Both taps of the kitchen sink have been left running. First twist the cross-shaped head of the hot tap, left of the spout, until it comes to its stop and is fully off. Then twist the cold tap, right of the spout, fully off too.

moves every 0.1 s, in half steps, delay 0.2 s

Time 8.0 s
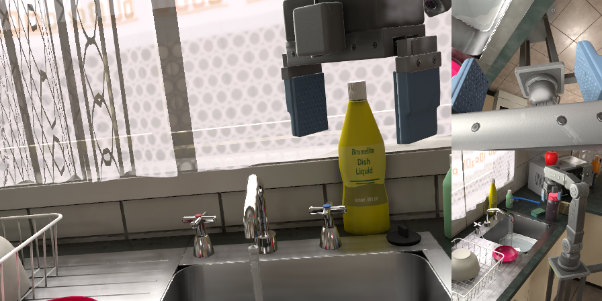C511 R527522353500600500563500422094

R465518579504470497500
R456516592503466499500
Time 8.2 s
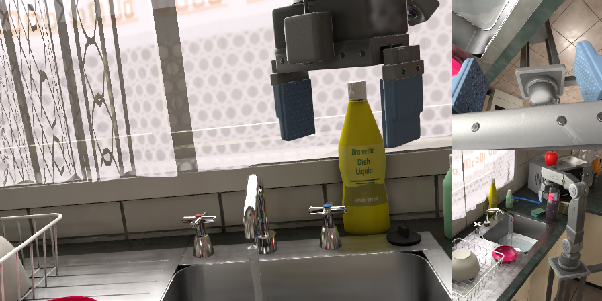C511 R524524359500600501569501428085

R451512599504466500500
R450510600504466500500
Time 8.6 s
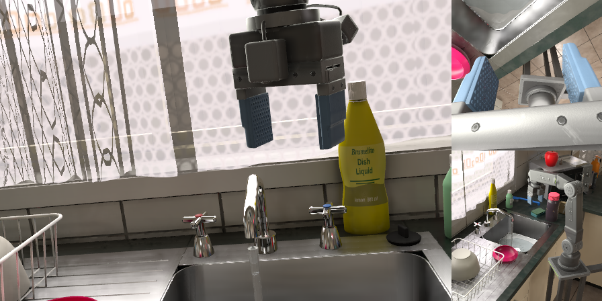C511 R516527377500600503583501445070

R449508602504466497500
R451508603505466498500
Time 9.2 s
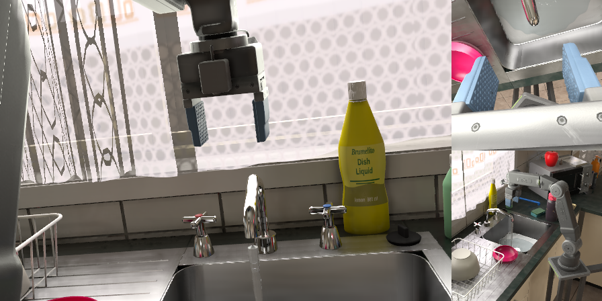C511 R499530412501600507598500483070

R457530599504466497500
R461542597504466497500
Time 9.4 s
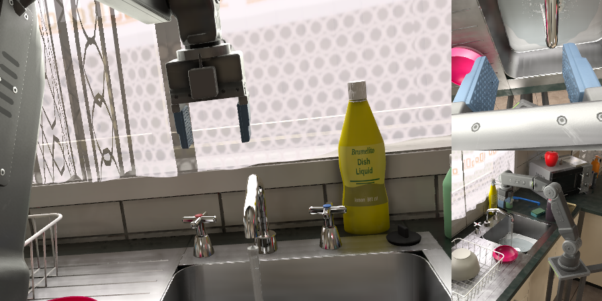C511 R495531420501600508600499492070

R465552592504466497500
R471564586504466496500
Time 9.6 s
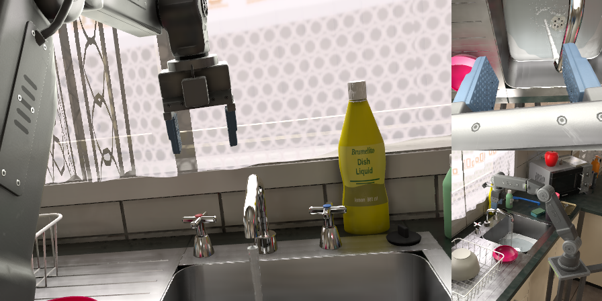C511 R489536433501600509600498508070

R480576577504466496500
R488578561504464496500
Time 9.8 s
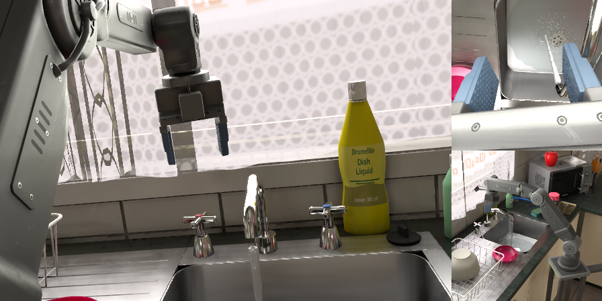C511 R486542442502599511598496520070

R495574547504466496500
R498558530504474497500
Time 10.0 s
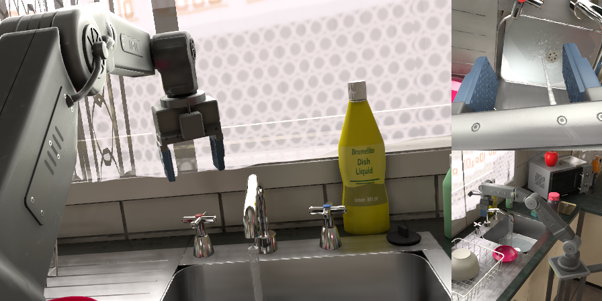C511 R485549448502599512595495530070

R502542519502482496500
R502520510501490498500
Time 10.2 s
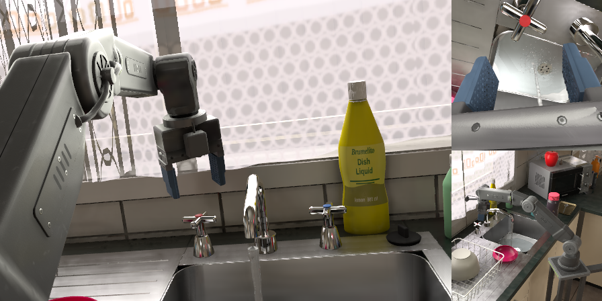C511 R484558452502599513590493542070

R501508503
hold
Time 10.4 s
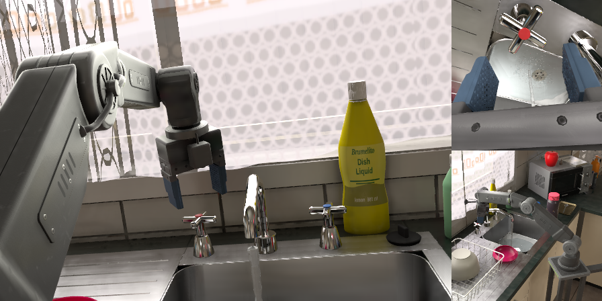C511 R484560454502599514588492546070

hold
hold
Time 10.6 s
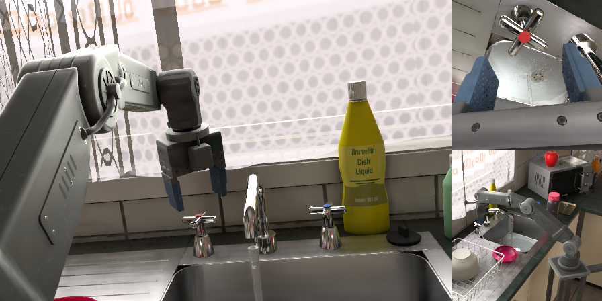C511 R484560454502599514588492546070

hold
hold
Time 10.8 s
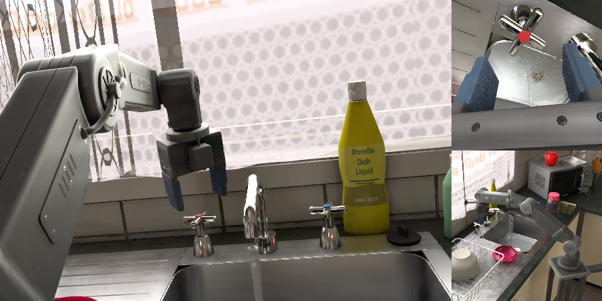C511 R484560454502599514588492546070

hold
hold
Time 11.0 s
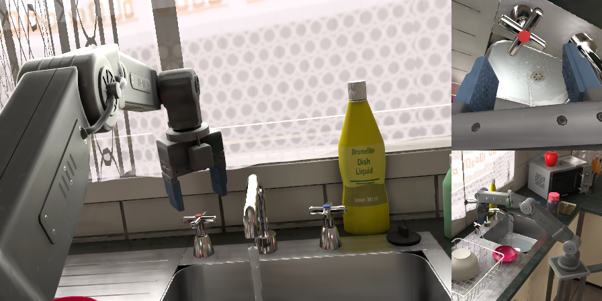C511 R484560454502599514588492546070

R496518507
R495536515
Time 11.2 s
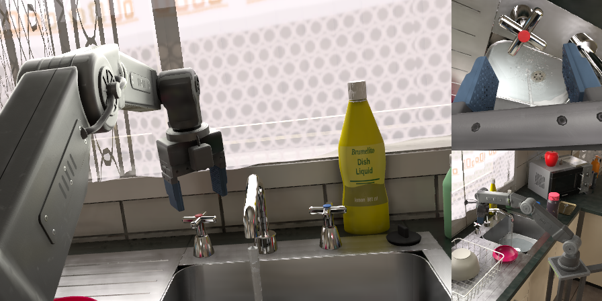C511 R484560454502599514588492546070

R495548520
R496550518
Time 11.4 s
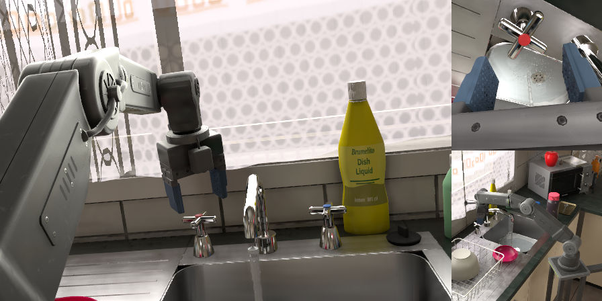C511 R484563455502599513588492546070

R496546513
R498536508
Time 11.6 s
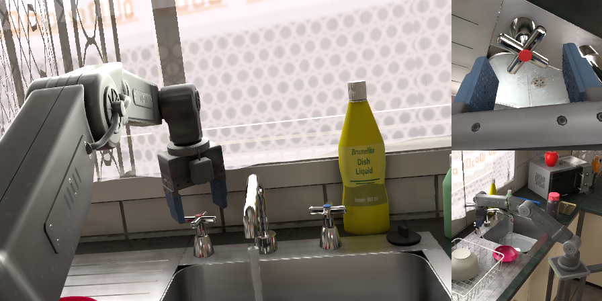C511 R483569457502599514588492546070

R500524504
R501518503
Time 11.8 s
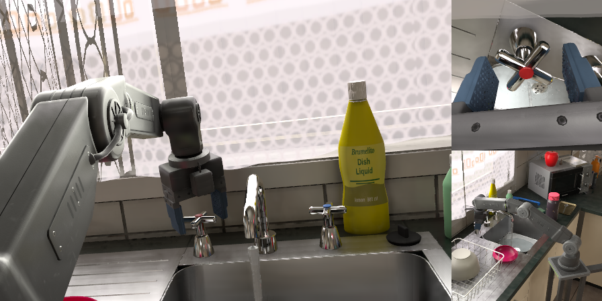C511 R483573458502599514588492546070

hold
hold
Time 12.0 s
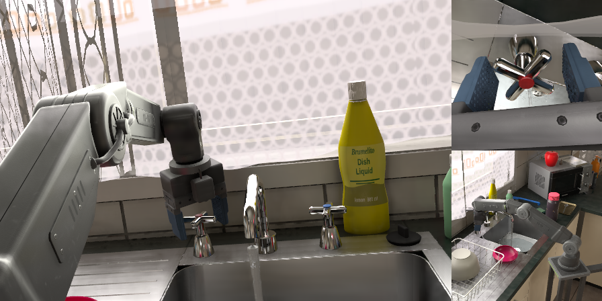C511 R483575458502599514588492546070

hold
hold
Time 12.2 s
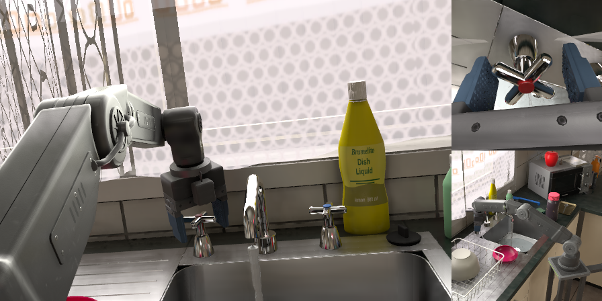C511 R483576458502599514588492546070

R500500500500500500480
hold
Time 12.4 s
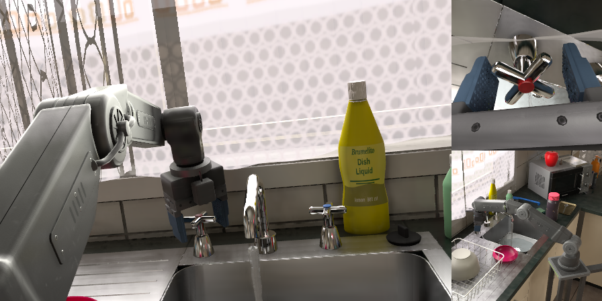C511 R483576458502599514588492546070

hold
hold
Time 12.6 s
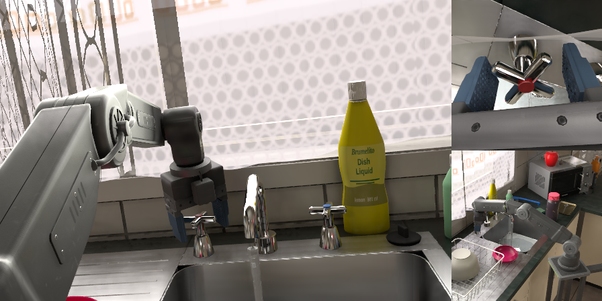C511 R483576458502599514588492546070

hold
hold
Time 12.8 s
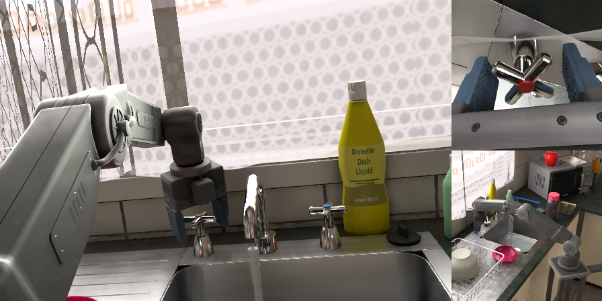C511 R483576458502599514588492546062

hold
hold
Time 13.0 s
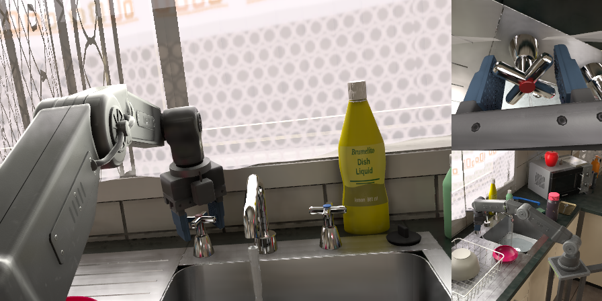C511 R483576458502599513588492546055

R502500501500502500495
R502500501502510501500
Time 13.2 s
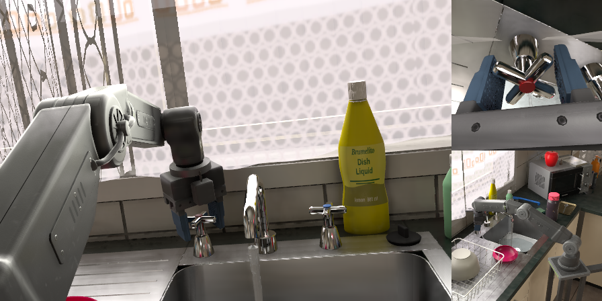C511 R483576458502599513588492546055

R502500501501524503500
R502500501502542505500
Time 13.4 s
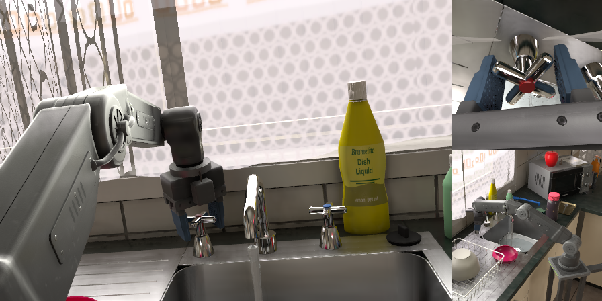C511 R483576458502599513589492544055

R502500501502558510500
R502500501503566513500
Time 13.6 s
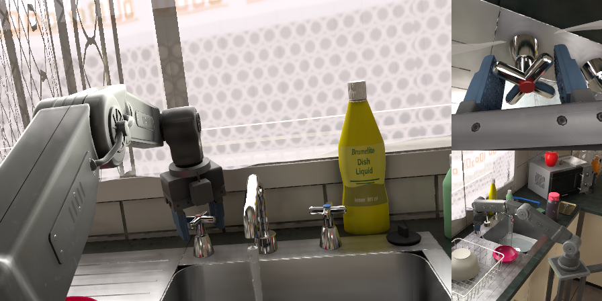C511 R483576458503599513595493532055

R502498501503568513500
R502498501504568511500
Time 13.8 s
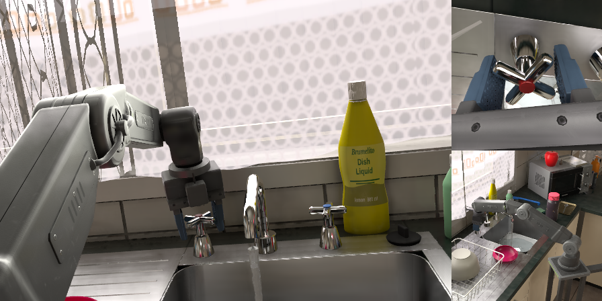C511 R483576458503599513600496509055

R502498501504570511500
R502498501503570513500
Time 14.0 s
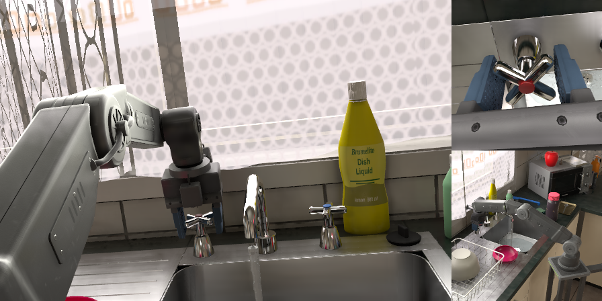C511 R483576458503599514599499485054

R502498501503568513500
R502498501503562513500
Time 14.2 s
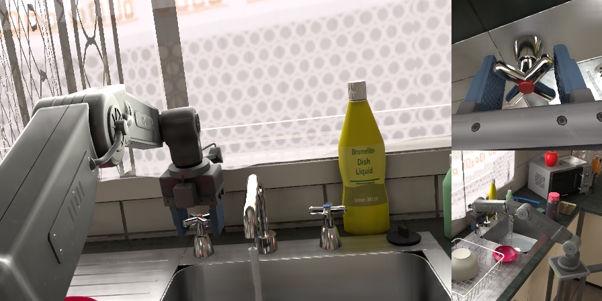C511 R483576458504599513592502460054

R502498501503554513500
R502498501504542511500
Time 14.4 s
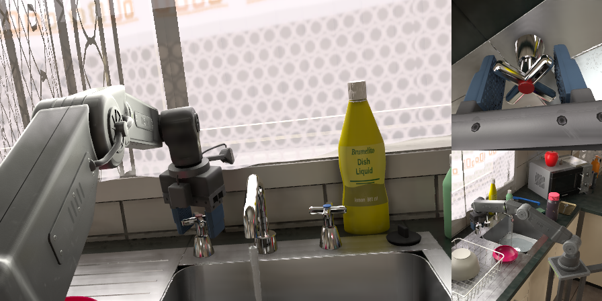C511 R483576458504599513581504441055

R502498501504532509500
R502498501504524506500
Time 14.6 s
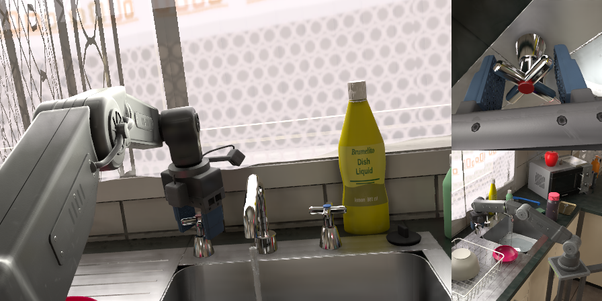C511 R483576458504599512570506429055

R502498501504518506500
R502498501504512504500
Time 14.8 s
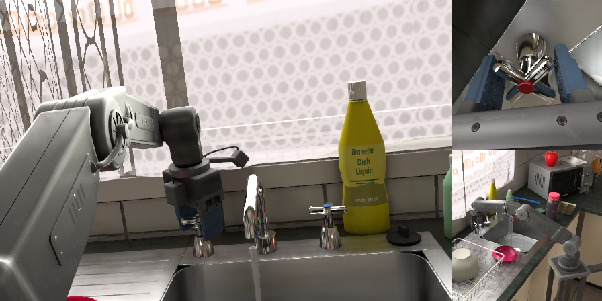C511 R483576458504599512564507423055

R502498501504510504500
R502498501504512504500
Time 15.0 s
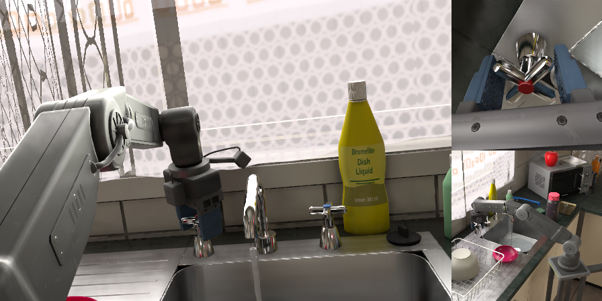C511 R483576458503599512561508421055

R500500500500500500500
hold
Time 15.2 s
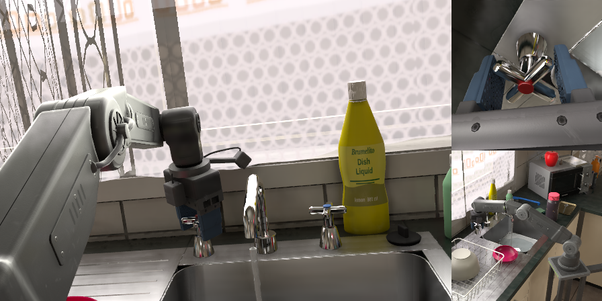C511 R483576458503599513561509421055

hold
hold
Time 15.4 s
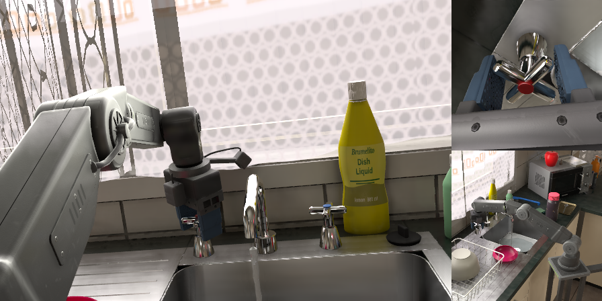C511 R483576458503599513561508421055

hold
hold
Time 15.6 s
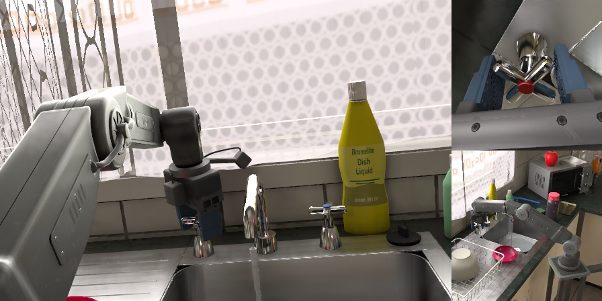C511 R483576458503599513561508421055

R500500500500500500516
hold
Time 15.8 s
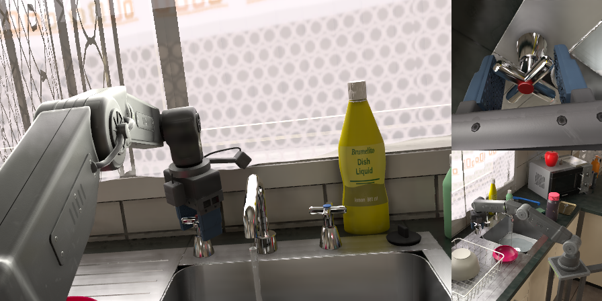C511 R483576458503599513561508421055

hold
hold
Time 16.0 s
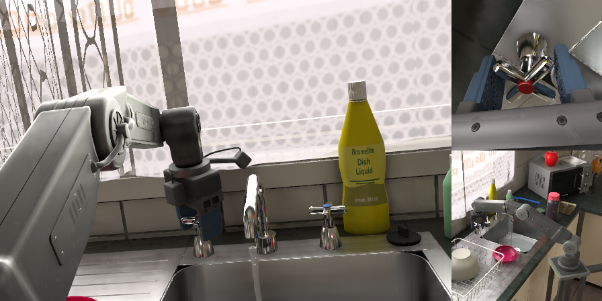C511 R483576458503599513561508421055

hold
hold
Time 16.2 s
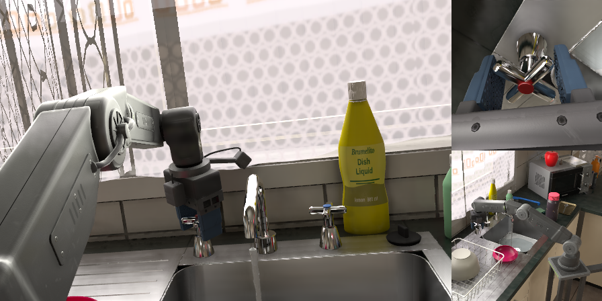C511 R483576458503599513561508421062

hold
hold
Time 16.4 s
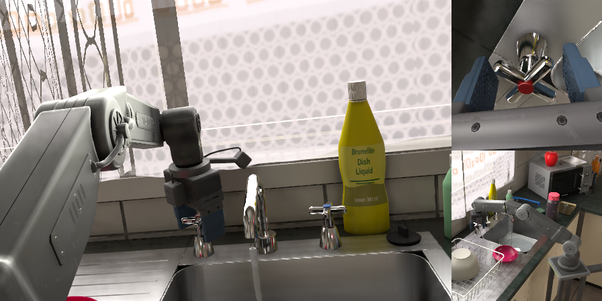C511 R483576458503599513561508421071

R500494500
R501480498
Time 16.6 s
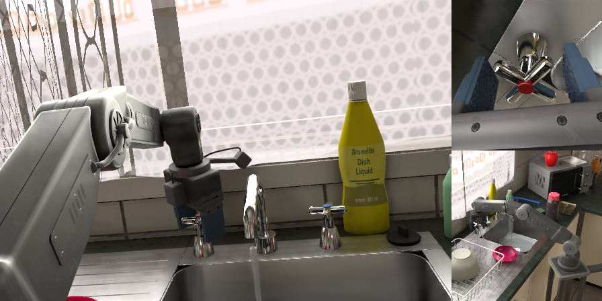C511 R483576458503599513561508421071

R502462496501496498500
R503442495500480496500
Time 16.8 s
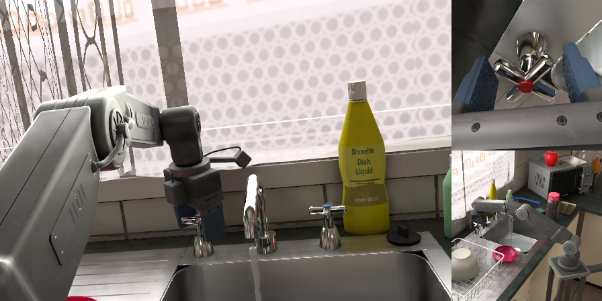C511 R483574458503599512561508421071

R506428492500462496500
R512420490503440495500
